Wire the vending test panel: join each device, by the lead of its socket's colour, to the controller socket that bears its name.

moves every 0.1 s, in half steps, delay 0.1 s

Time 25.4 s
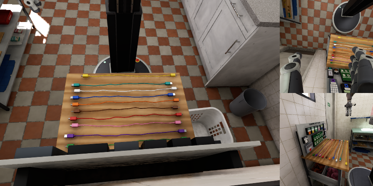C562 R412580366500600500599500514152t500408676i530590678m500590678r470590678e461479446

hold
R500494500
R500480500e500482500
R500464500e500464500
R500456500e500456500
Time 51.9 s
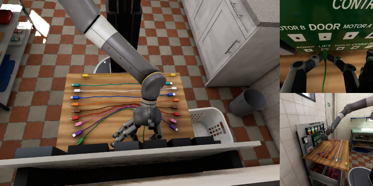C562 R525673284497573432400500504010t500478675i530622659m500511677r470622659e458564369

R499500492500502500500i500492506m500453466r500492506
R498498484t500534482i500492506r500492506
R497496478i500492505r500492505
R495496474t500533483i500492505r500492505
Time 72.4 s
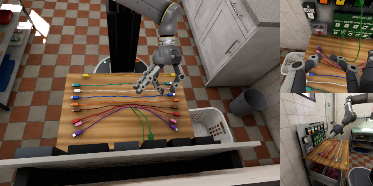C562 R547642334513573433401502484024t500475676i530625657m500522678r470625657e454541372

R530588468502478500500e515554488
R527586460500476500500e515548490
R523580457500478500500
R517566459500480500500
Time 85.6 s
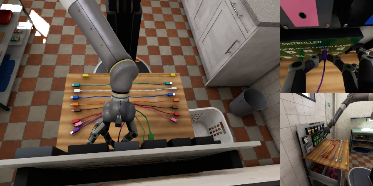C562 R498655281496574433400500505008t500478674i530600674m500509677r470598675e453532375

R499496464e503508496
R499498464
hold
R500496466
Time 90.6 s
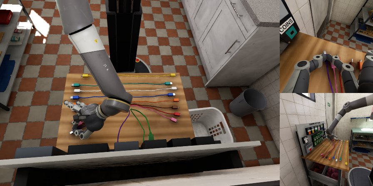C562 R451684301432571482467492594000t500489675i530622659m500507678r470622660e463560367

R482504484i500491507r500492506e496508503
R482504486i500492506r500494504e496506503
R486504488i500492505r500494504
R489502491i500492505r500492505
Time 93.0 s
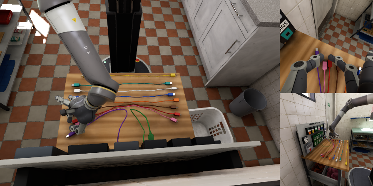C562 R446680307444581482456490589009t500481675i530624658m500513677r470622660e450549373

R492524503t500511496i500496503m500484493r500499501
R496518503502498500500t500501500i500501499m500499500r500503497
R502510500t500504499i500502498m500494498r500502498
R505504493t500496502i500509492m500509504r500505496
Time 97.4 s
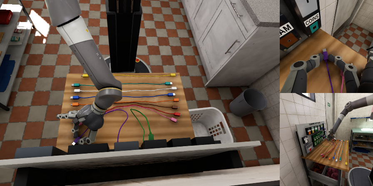C562 R455687293449573454434501575011t500479676i530622659m500514678r470626655e453558371

Ri500492506m500474487r500493506
Ri500492506r500493506
R498508502i500492506
R498502502i500492505
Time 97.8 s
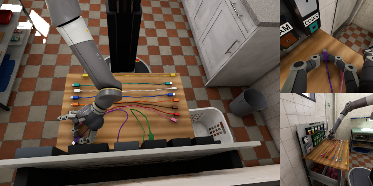C562 R455687293449573454434501575010t500480675i530613666m500513677r470625656e453558371

R498490502i500492505r500493506e483494506
R498472502496496499500i500492505r500493506
R496452503496490499500t500519492i500492505m500475488r500492506
R496436503498482498500t500513495i500493504m500484493r500492506
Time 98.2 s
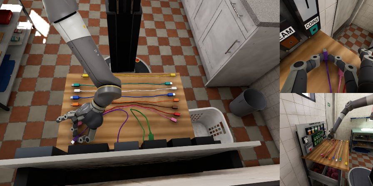C562 R454683294450573453432502574010t500480675i530604672m500513677r470619662e451555372

R492426503500476498500t500509497m500489496r500492506
R490416503500470498500t500511496m500486495r500492505e455420544
R486410502500468500500t500513495m500483493r500492505
R484406502500466500500t500515494i500499500m500480491r500492505
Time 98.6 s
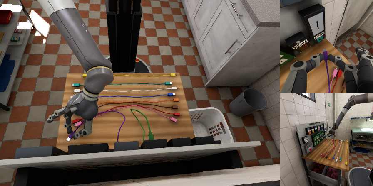C562 R453668294460573445421503561011t500480676i530598675m500514677r470610668e444539379

R486406500500466498500t500517493m500477489r500492505
R485408496500468498500t500519492i500499500m500474488r500492504
R485412492500466498500i500498501r500493503e484426559
R486424488500466498500i500497501r500495502
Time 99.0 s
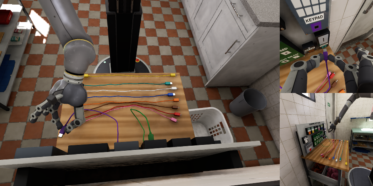C562 R450645294477573435407503536010t500480676i530597675m500514677r470599674e438519391

R487438481500466498500r500496502
R491458475500468500500
R492478469500474500500
R496496468500482498500
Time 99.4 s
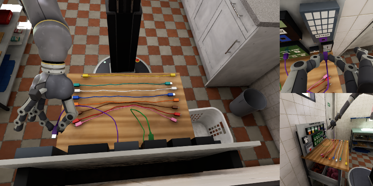C562 R448633289494573432401503512010t500480676i530594676m500514677r470595676e437509400

R498504472500488498500t500516494m500479491
R501506480t500510496i500499500m500487495r500499500
R502504488t500509497m500489496
R501502496
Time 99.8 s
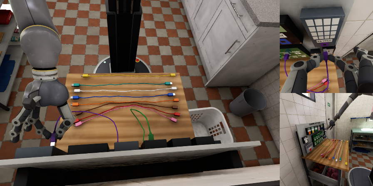C562 R448634284500573432400504505010t500480676i530593677m500514677r470594677e437511398

Ri500501500r500501500
hold
R500500500
R499500496
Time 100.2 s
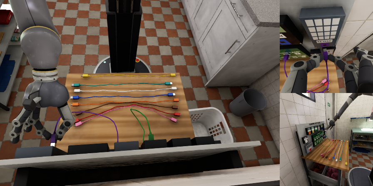C562 R448634284499573432400504505011t500480676i530594676m500514678r470594676e437511398

R501500490498504500500
R502500484498506500500
R502500484
R500500488
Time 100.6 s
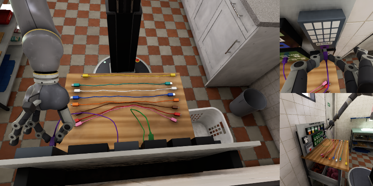C562 R448634281498572431400504507011t500480676i530594677m500514678r470594677e438512396

R501500490
R501500490
R503500490
R501500490
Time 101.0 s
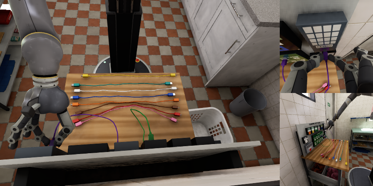C562 R448634279498572431400504507011t500480676i530594677m500514677r470594677e439512394

R501500492t500511495m500485494
Rt500513495m500482493
Rt500515494m500479491
Rt500516493m500476489
R499500494t500518492m500473487
R499500490
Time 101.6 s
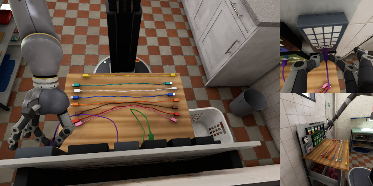C562 R448634278498572431400504507010t500481675i530594677m500514677r470594677e440512393

R500502486
R502504484
R502502482
R501502480
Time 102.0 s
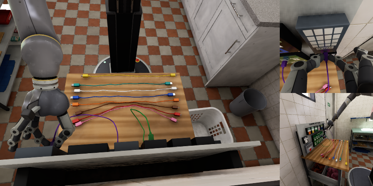C562 R449634277498573431400504507009t500482675i530594677m500514677r470594677e441513392

R501504480498500502500
hold
hold
R500502488
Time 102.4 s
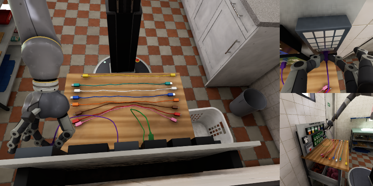C562 R449634276497572431400503507009t500482675i530594677m500514677r470594677e442513391

hold
Rt500511496m500482492
R501500490t500503499m500495498
R501500492t500499500m500501500
R499500496t500497500m500502500
R500498502t500499500m500499500
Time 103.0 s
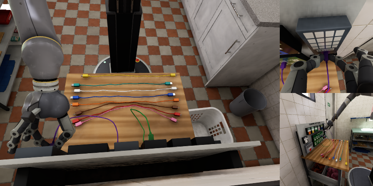C562 R449634276497572431400503507012t500481675i530594677m500516678r470594677e442513391

R499492510t500498500m500501500
R501484520500504500500t500497500m500502500
R506474533500510500500t500498500
R512466543500516500500t500502501i500531480m500496500r500530480
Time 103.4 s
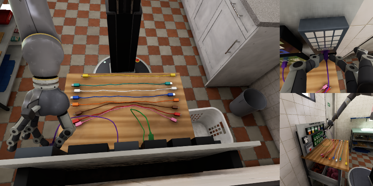C562 R449632278496572431400503509015t500479675i530594677m500518678r470594677e441511393

R519464552500524500500m500496500
R530470557500530500500i500525483m500496500
R540484555502534500500t500504500m500495500
R547498554502536500500t500504500e546472484
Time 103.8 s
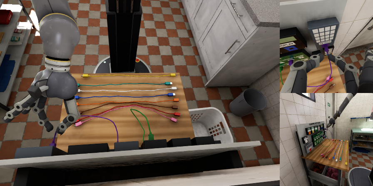C562 R453625289484572432403503526011t500480676i530623659m500515678r470621659e446500398

R551510554502538502500t500504500m500496500e545488472
R553524552502538502500t500504500m500495500e549502459
R557536547502538500500t500504500m500495500
R554548543502538502500t500504500
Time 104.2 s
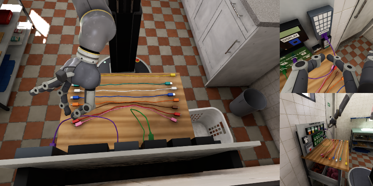C562 R463626301467572440414503552003t500484676i530625657m500510678r470624657e456497392

R547558538500538502500t500504500
R543566535500538502500t500504500
R532576528502538502500t500501500m500497499e548568433
R521584521502538500500t500503499i500497502m500494498r500498503e540580438
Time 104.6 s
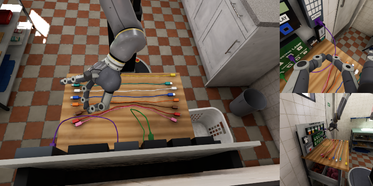C562 R473638310451572452433503574000t500487676i530625657m500508678r470624657e468505379

R506590513502538500500i500495504r500496504e537584447
R491590505502536500500i500495505r500494505e530588456
R478588499500534500500i500492506r500492506e516586466
R469580496500530500500i500492506r500492506e507580475
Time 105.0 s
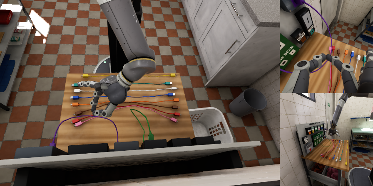C562 R475656314440573467453502588000t500488676i530621660m500507678r470622659e475523367

R465566495500522500500i500493505r500493505e502566484
R469548492500516500500i500495503r500495504e497552490
R479530495500510500500i500497502
R488516498500504500500t500507497i500499501m500488495r500499501
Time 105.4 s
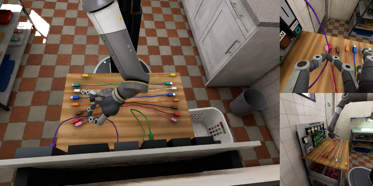C562 R467673313434573481475502597000t500488676i530612667m500507678r470612666e476539363

Rt500514493i500498501m500478488r500497502
Rt500519490i500493504m500471483r500494503
R500498500500500498500i500492505r500492505
Rt500518491i500492505m500472484r500492505
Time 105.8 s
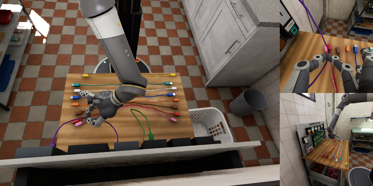C562 R466675312433573482476502597000t500489675i530609669m500506678r470609669e476541362

R500500498500500500500i500492504r500492505
Ri500493504r500493503
Ri500494503r500496502
R498500500t500514494i500493503m500477488r500495502
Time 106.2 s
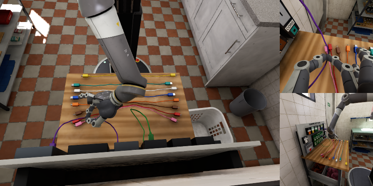C562 R466675312434573483477502597000t500489675i530599674m500506678r470600674e476541362

R494504499502502502500t500516492i500495502m500474485r500495502
R485508496504502501500t500517491i500498501m500472484r500496502
R477512491506502501500t500518491r500498501
R468516488506504503500
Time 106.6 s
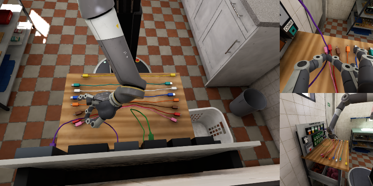C562 R465676312433573484477501597000t500489675i530593677m500506678r470595676e475542362

R464520487509506505500
R468520486509504505500
R475522491506502503500i500501500r500501500
R481522496504502501500
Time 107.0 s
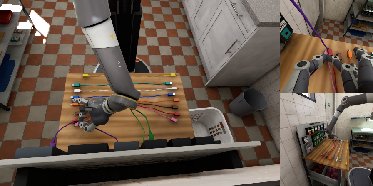C562 R457680309431571491481493598000t500489675i530594677m500505677r470594677e475549362

R488522502e494526501
R491522505
R491520507i500500499r500500499
R489514506
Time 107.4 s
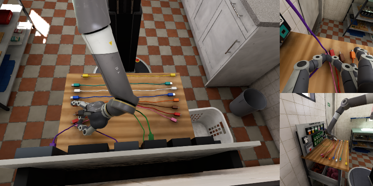C562 R456684307430571493482492598000t500488675i530595677m500504677r470595677e475554362

R488512504
R492512499
R497512492
R501512490
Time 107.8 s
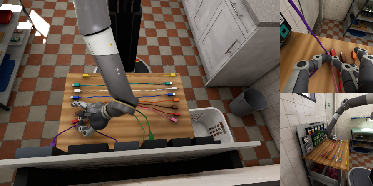C562 R456684306430571493482492598000t500488675i530595676m500504677r470595676e476555361

R501510490
R499502492
R498494498
R503486504498500500500t500518492i500501500m500475486r500501500
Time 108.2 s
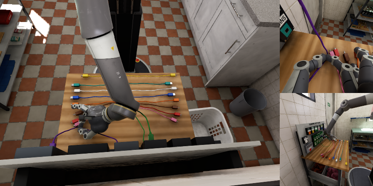C562 R457685304430571493482492598000t500488675i530595676m500504677r470595676e477557361

R511480509496498499500t500509495i500510495m500487492r500510495
R522474513494496497500t500495499i500520489m500506498r500520489
R528472516491494495500t500488501i500526483m500517501r500526483e494456503
R533476518491494495500t500488501i500519487r500519487e493460505
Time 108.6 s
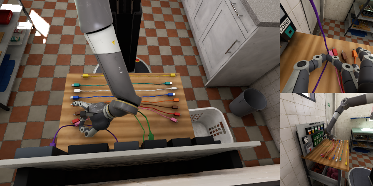C562 R459681305431572490480495598000t500488675i530604672m500506677r470604672e477551361

R526482515491494495500i500512490r500512490
R517488510
R509494505
R504500501500500500500
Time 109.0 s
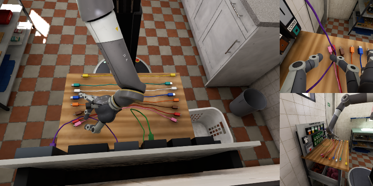C562 R465677308434573483476501597021t500477676i530623659m500521678r470623658e476543362

Ri500501500
hold
hold
R492502501t500505500m500494500
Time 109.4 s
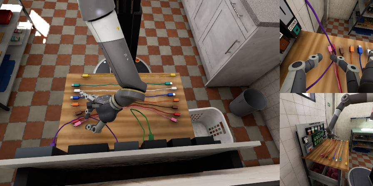C562 R465676308434573482476502597023t500476676i530626656m500522678r470624657e476543362

R484504500502500502500
R474510501506502503500
R466514502508502503500t500505500m500494500
R462514503508502503500t500505500m500495500
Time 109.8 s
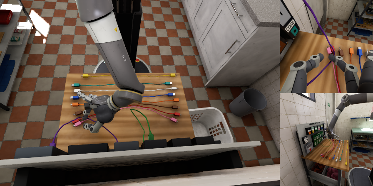C562 R463677308433573484476500597014t500479676i530625657m500517678r470624657e475545362

R462514503506502503500t500505500m500494500
R468518504506502503500t500505500m500495500
R476520503504502503500t500505500m500497501e490528501
R484522504t500505500m500500503
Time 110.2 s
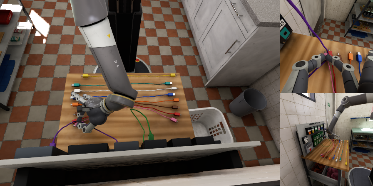C562 R455681309431572490478493597000t500484676i530625657m500504676r470624657e474549362

R489522506t500507499m500501503
R489520506m500501503
R489518507t500509498
R491514511t500510498
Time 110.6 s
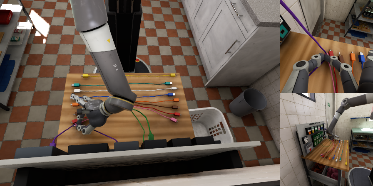C562 R454684308431571490478493597000t500482678i530625657m500500675r470624657e473552362

R496512513
R504510514t500511497
R512512515t500512497m500503502
R512512515
